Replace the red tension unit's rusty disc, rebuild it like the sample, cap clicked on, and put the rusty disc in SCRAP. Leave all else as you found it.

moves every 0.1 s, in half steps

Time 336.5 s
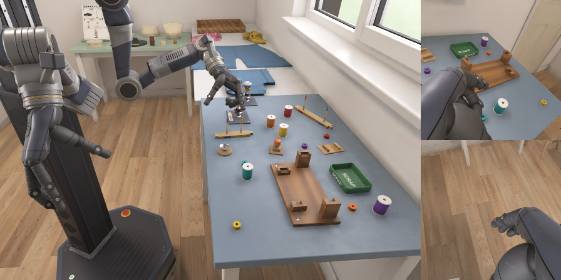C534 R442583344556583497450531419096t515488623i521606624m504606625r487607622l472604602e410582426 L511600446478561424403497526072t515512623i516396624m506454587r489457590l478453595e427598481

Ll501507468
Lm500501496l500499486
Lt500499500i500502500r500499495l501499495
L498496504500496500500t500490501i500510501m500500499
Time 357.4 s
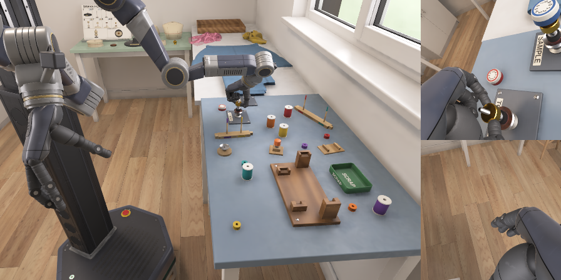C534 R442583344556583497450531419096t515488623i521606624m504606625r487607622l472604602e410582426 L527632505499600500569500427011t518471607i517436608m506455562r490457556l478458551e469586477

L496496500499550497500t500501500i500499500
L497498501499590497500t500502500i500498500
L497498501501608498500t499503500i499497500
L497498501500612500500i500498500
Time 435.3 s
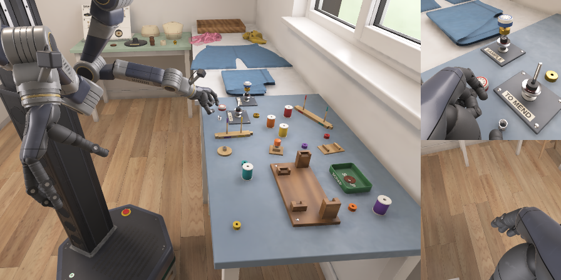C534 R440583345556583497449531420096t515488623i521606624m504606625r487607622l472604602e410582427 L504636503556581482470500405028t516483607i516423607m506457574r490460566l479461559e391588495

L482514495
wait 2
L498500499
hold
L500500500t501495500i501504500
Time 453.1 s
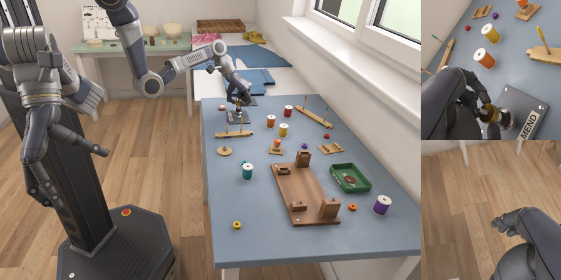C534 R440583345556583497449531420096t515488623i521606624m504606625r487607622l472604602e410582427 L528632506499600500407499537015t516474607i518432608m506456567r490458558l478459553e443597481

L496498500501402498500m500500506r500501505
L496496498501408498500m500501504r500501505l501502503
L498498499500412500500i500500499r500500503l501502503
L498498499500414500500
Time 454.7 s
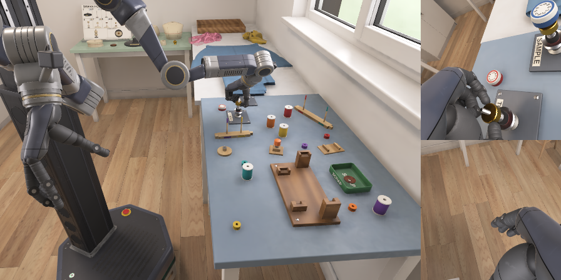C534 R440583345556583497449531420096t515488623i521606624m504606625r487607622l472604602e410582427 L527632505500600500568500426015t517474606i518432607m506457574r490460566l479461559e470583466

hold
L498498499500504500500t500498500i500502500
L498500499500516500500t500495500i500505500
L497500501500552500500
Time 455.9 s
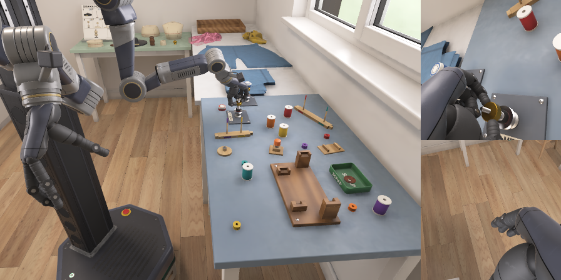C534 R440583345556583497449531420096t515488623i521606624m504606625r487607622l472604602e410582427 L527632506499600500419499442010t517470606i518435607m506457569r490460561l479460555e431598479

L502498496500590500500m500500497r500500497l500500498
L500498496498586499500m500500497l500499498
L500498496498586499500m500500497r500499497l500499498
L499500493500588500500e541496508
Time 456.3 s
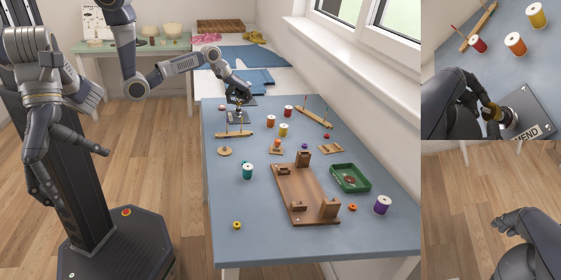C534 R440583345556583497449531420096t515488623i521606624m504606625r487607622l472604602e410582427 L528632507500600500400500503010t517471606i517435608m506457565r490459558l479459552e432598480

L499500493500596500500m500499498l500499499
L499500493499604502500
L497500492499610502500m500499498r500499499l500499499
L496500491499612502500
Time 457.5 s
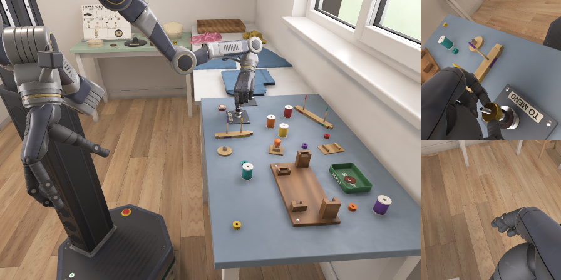C534 R440583345556583497449531420096t515488623i521606624m504606625r487607622l472604602e410582427 L529632505501600500530500595011t518471606i518436608m506455562r490457556l478458551e472582499

L489498499501498503500t500494498i501506497
L490498497501488503500t500499500i500501500
L492498498501450503500t501501500i500499500
L492500498499412502500t501503500i500497500
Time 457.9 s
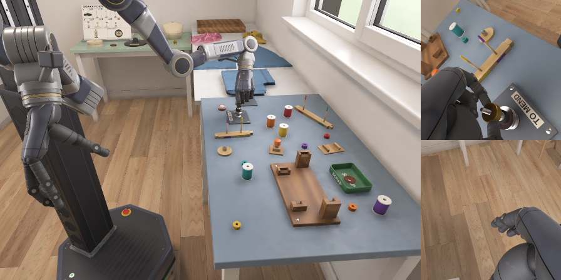C534 R440583345556583497449531420096t515488623i521606624m504606625r487607622l472604602e410582427 L529632505501600500505500600012t517472607i517435608m506455562r490457556l478458551e469584497

L493500501499394502500
L493498501499388502500
L496498500499388502500
L495500502499390502500m500500502r500501501l500501501
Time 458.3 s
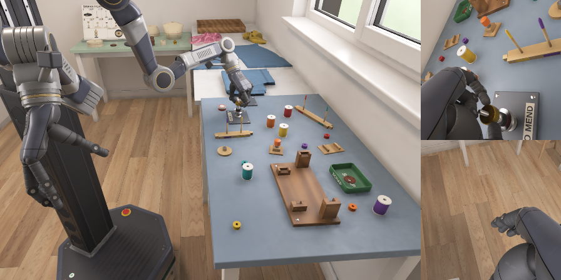C534 R440583345556583497449531420096t515488623i521606624m504606625r487607622l472604602e410582427 L528632505500600500429500571015t518474607i518433608m506455562r490457556l478458551e453594487

L496498503500392500500
L496498503500394500500m500501505r500502503l500501501
L497498501500402500500m500501507r500501506l501501505
L498498499501408498500l501501505
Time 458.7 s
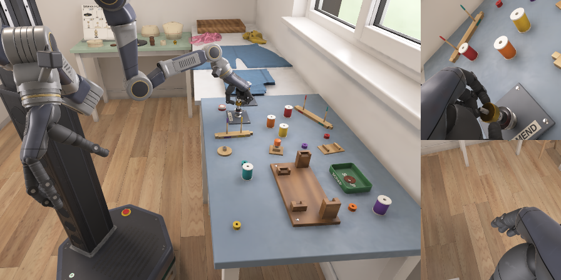C534 R440583345556583497449531420096t515488623i521606624m504606625r487607622l472604602e410582427 L528632506499600500400499502015t518474607i518432608m506457569r490460561l478460554e434598481

L498498499501412498500
L496498498500412500500r500500502
L496500498500410500500m500500501l500500501
L498500499500402500500r500500501
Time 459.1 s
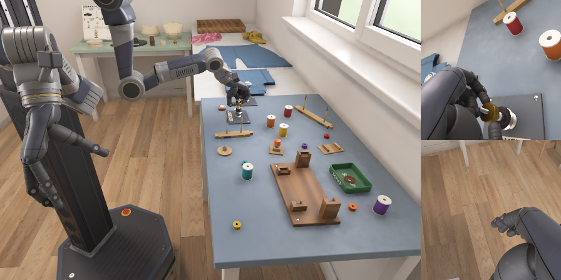C534 R440583345556583497449531420096t515488623i521606624m504606625r487607622l472604602e410582427 L528632506500600500421500439015t518474607i518432608m506456571r490460563l478460557e430598481

L497498501500394500500m500500501
L498498499500390500500e576490465
L496498498500390500500m500500501r500500501l501500501
L497498496500390500500m500500502r500500502
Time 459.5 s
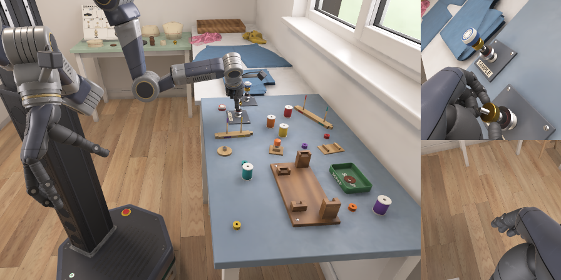C534 R440583345556583497449531420096t515488623i521606624m504606625r487607622l472604602e410582427 L528632505501600500491500400015t518474607i518432608m506456572r490459564l478460558e444596475

L498498499499388502500
L498498499499388502500l500501501
L496498498499394502500
L496498498500432500500
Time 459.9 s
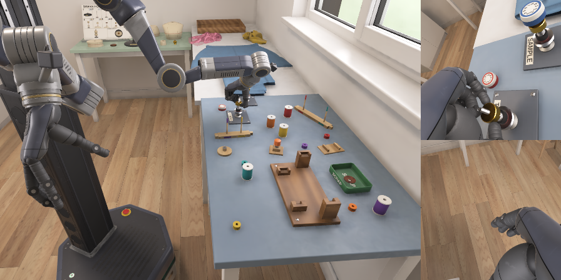C534 R440583345556583497449531420096t515488623i521606624m504606625r487607622l472604602e410582427 L528632505500600500564500423015t518474607i518432608m506456574r490460565l478461559e467586468

L498496499500476500500
hold
Ll501500501
Lt500496500i500503500m500500501r500500501
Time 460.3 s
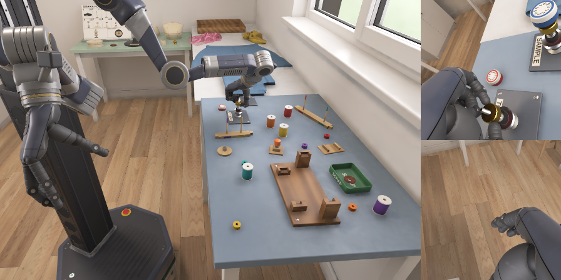C534 R440583345556583497449531420096t515488623i521606624m504606625r487607622l472604602e410582427 L527632505500600500568500426015t518474607i518433608m506456574r490460566l479461559e470584468

L498500499500504500500t500495500i500505500
L498500499500512500500i500505500
L497500501500548500500t499499499i500502499
L497500501500586500500t500495497i501506497m500500497r500500497l500500498
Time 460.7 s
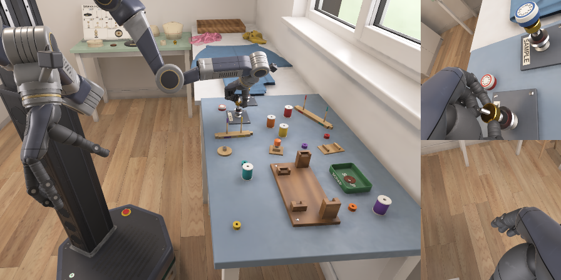C534 R440583345556583497449531420096t515488623i521606624m504606625r487607622l472604602e410582427 L528632505500600500547500412011t517472606i517435608m506457574r490460566l479461560e465587468

L497500501500606500500t501490496i502510495
L499500502500610500500t501489496i502510495m500500497r500500497l501500497
L499498502501610498500t501488496i502512495m500500497r500500497l501499497
L499500502500608500500m500500497r500500497
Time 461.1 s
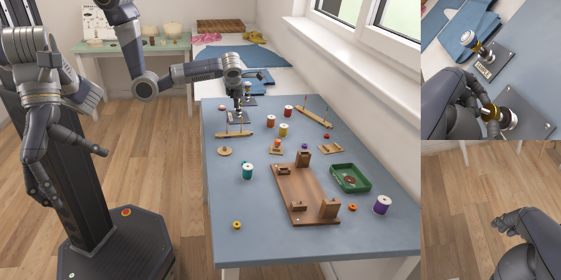C534 R440583345556583497449531420096t515488623i521606624m504606625r487607622l472604602e410582427 L527632506500600500466500406010t517471606i518435608m506456570r490460562l479461556e444596475

L500500500500606500500m500500497r500500497l500500498
L500500500500604500500m500500497r500500497l500500498
L500500500500598500500
L500500500501592498500m500500497r500499497l500499498
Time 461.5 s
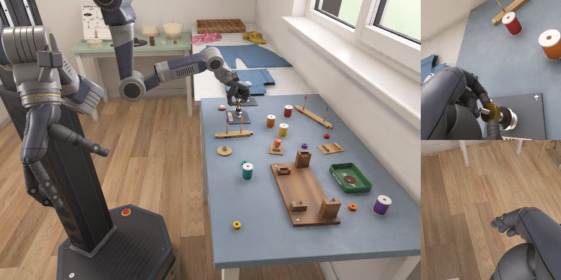C534 R440583345556583497449531420096t515488623i521606624m504606625r487607622l472604602e410582427 L528632506499600500411499455010t517471607i517435608m506456566r490460559l479460554e430599480

L501500498501588498500
L501500498500588500500
L502500496500590500500t502488495m500499498r500499498l500499499e542496510
L500500496500596500500
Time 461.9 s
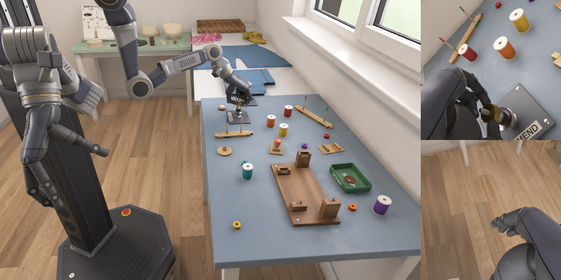C534 R440583345556583497449531420096t515488623i521606624m504606625r487607622l472604602e410582427 L528632506499600500402499521010t517471607i518436608m506456564r490458557l478459552e435598481

L499500497500604500500
L500500496498610499500r500498499l500499499
L500500496498610499500
L498500495501610498500
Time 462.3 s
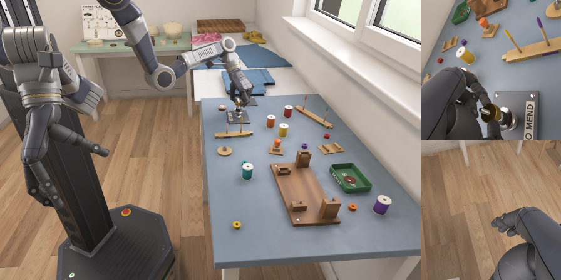C534 R440583345556583497449531420096t515488623i521606624m504606625r487607622l472604602e410582427 L529632506500600500448500586011t517471607i518436608m506455563r490457555l478458551e453594488

L498500495501610498500
L498500495500610500500
L496500494502608501500
L496500495502572501500
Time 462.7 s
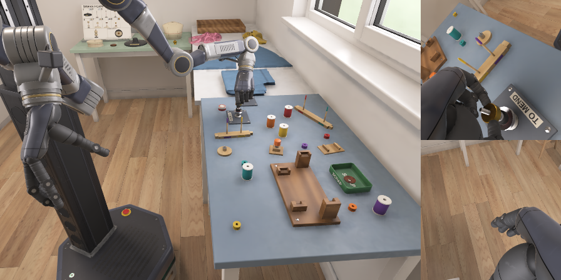C534 R440583345556583497449531420096t515488623i521606624m504606625r487607622l472604602e410582427 L529632505500600500524500597011t518471607i518436608m506455563r490456555l478458551e470584499

L496500498502528501500
L496500498502506501500
hold
Lt501489496i502509496
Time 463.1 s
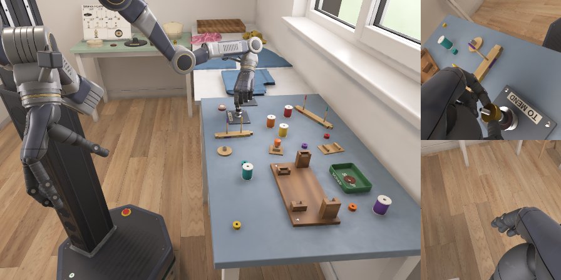C534 R440583345556583497449531420096t515488623i521606624m504606625r487607622l472604602e410582427 L529632505500600500530500595011t518471607i518436608m506455563r490456555l478458551e472582500

L496500498500498500500t501496498i501504498
L496500498500494500500t500501500i500499500
L496500498500460500500t500502500i500498500
L498500499500418500500t500503500i500497500
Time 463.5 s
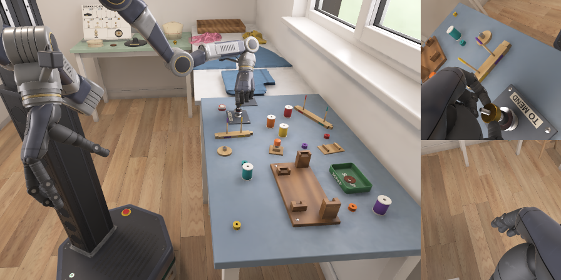C534 R440583345556583497449531420096t515488623i521606624m504606625r487607622l472604602e410582427 L529632505500600500509500600013t517473607i518434608m506455563r490456555l478458551e470583499

L496498500500394500500
L496498500500390500500i499499500
L497498501503390499500
L499498502503390499500m500501502r500501502l500501501
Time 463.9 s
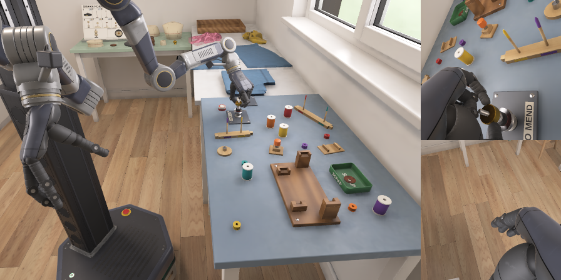C534 R440583345556583497449531420096t515488623i521606624m504606625r487607622l472604602e410582427 L529632505500600501432499574016t518475607i517433608m506455563r490457556l478458551e453594488

L497498501500392500500t500499500
L495498502500394500500m500501506r500502504l501501504
L496498500501400498500m500500506r500501504
L498498499501408498500m500500506r500501504l500501502
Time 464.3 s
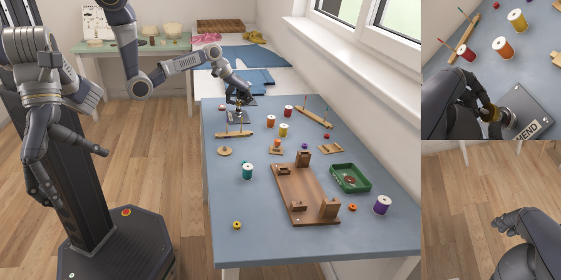C534 R440583345556583497449531420096t515488623i521606624m504606625r487607622l472604602e410582427 L528632506499600500400499505014t518474607i517433608m506457570r490459560l478459555e435598481

L498498499500412500500m500500504r500500503l501502503
L496500498500412500500
L496500498501412498500m500500502r500500502l501501504
L496500498500406500500r500500502l500500502
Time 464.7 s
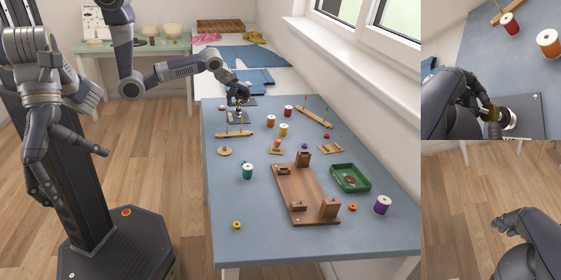C534 R440583345556583497449531420096t515488623i521606624m504606625r487607622l472604602e410582427 L528632506500600500418500442014t518474607i517433608m506457573r490459563l479461558e429598481

L498498499500400500500
L498498499500394500500r500501502l500500501
L498498499500390500500
L498498499502390501500
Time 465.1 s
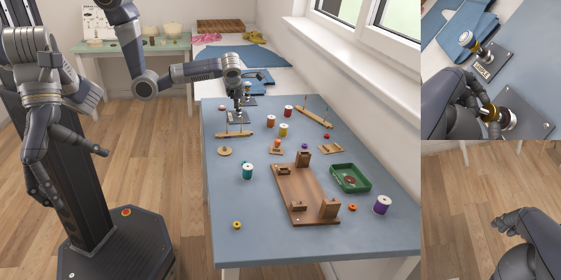C534 R440583345556583497449531420096t515488623i521606624m504606625r487607622l472604602e410582427 L528632505500600500485500401014t518474607i517433608m506457574r491460565l479461559e443597477

L496498498502390501500
L496498498500388500500
L498498499497390501500
L499496497499420502500
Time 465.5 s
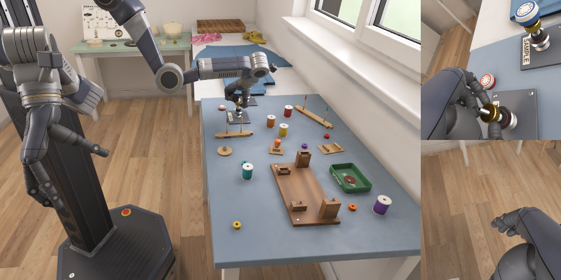C534 R440583345556583497449531420096t515488623i521606624m504606625r487607622l472604602e410582427 L528632505500600500561500421014t518474607i517433608m506457574r491460566l479461559e465587471

L496496498500464500500
L496498500
L497498501500500500500
L498498499
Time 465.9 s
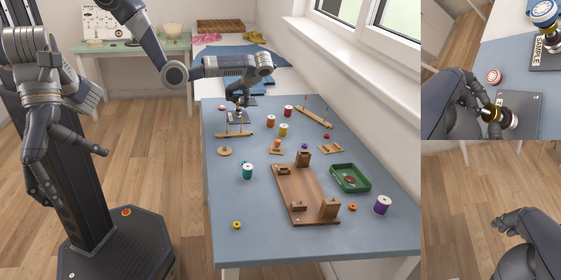C534 R440583345556583497449531420096t515488623i521606624m504606625r487607622l472604602e410582427 L527632505500600500568500426014t518474607i517433608m506457574r491460566l479461559e469585471

Lt500499500i500501500m500500501
L498498499500502500500t500495500i501505500
L497498501500506500500i501505500
L497500501500536500500t500498500i500501500
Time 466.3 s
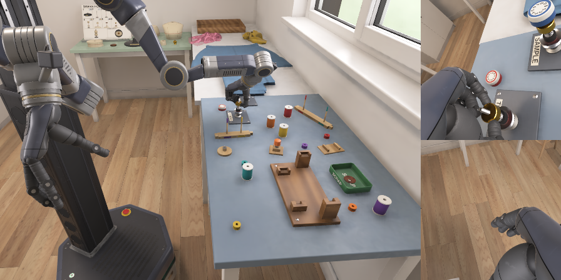C534 R440583345556583497449531420096t515488623i521606624m504606625r487607622l472604602e410582427 L528632505499600500563500423011t518472607i518435609m506457574r491460566l479461559e469585471

L497500501498576499500t500497497i501504497m500500499r500500499l500499499
L497500501498602499500t501492496i502509495m500500497r500500497l500500498
L499498502501610498500t501489495i502512494l501500497
L499498502501610498500i502511495m500500497r500500497l501499497
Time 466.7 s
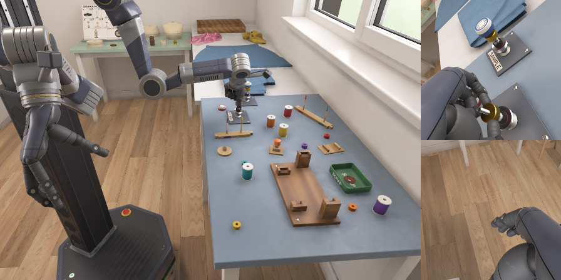C534 R440583345556583497449531420096t515488623i521606624m504606625r487607622l472604602e410582427 L527632506500600500493500400010t517471606i518435607m506457572r491460563l479461557e450594475

L499498502500608500500t501488496i502512495m500500497r500500497l501499497
L500498500500606500500m500500497
L500498500500602500500t501488495m500500497r499500497l500500498
L500500500501598498500t502488495m500500497l500500498
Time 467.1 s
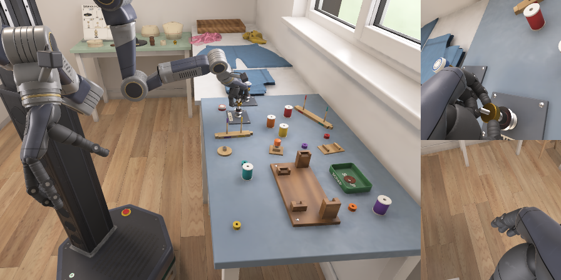C534 R440583345556583497449531420096t515488623i521606624m504606625r487607622l472604602e410582427 L528632506499600499424499435010t517471607i518435608m506457568r490460559l479460554e433598481

L500500500501592498500m500500497r500499497l500500498
L500498500501588498500
L501500498500588500500m500500497r500499498l500499498
L501500498500588500500
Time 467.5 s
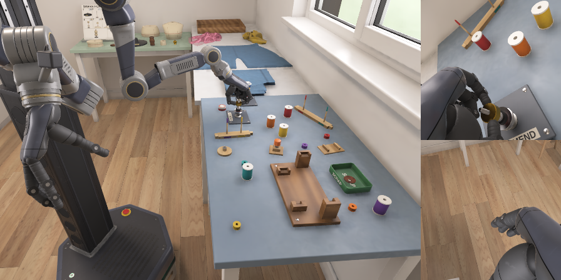C534 R440583345556583497449531420096t515488623i521606624m504606625r487607622l472604602e410582427 L528632506499600500400499497010t517471607i518436608m507457564r490459557l479459552e431598481

L500500496500592500500e551496515
L500500496501602498500m500499499r499498499l500499500
L500500496501608498500
L500500496500610500500
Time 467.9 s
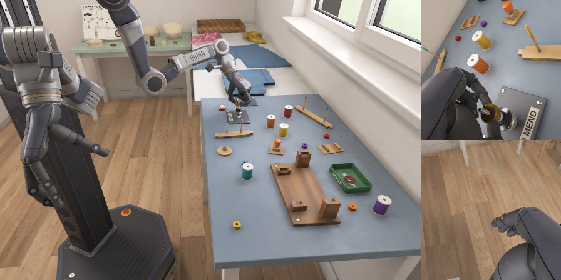C534 R440583345556583497449531420096t515488623i521606624m504606625r487607622l472604602e410582427 L529632506500600500426500567011t517471607i518436608m506456563r490457556l478458551e445596486

L500500496500610500500
L498498495500610500500
L498498495500610500500
L496498494500610500500
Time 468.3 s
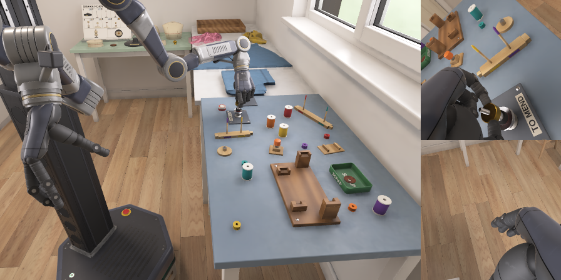C534 R440583345556583497449531420096t515488623i521606624m504606625r487607622l472604602e410582427 L529632505500600500500500600011t518471607i518436608m506456563r490457556l478458551e464588497

L496498495500590500500
L496498498500546500500
L496498498
hold
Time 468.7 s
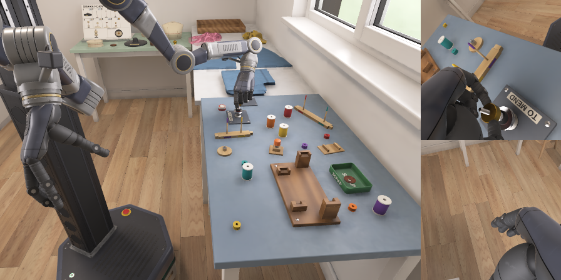C534 R440583345556583497449531420096t515488623i521606624m504606625r487607622l472604602e410582427 L529632505500600499530500595011t518471607i518436608m506456563r490457556l478458551e471582501

hold
L496498498502498501500t501493497i501506497
L496498498502490501500t500499500i500501500
L496498498500452500500t500502500i500499500
